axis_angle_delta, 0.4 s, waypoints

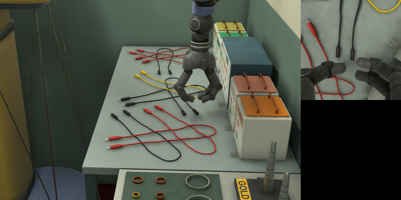R 699 -374 54, -1 -8 -100, 94 33 -4, 19, tips 0 -21 159, 15 20 160, -15 20 160. Base. Camera 603 -1705 682, -4 90 -43, 100 5 0

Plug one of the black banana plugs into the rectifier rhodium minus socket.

position: -0.5 2.0 -4.2; rotation: -0.30 0.90 0.30 5.7; gripper: 1.9; thumb: 0.0 0.0 0.0; index: 0.0 0.0 0.0; middle: 0.0 0.0 0.0
base: 0.0 0.0 -0.1
